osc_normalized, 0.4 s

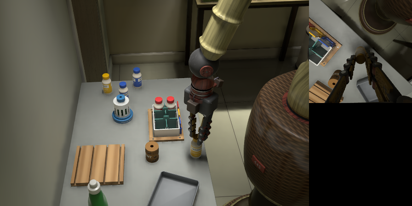R 349 -138 99, 0 0 -100, -37 93 0, 25. Base. Camera 797 497 914, -32 -68 -66, -90 44 -2

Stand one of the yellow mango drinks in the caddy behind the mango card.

[0.000, -0.017, 0.180, 0.000, 0.000, 0.000, 0.68, 0.000, 0.000, 0.000]
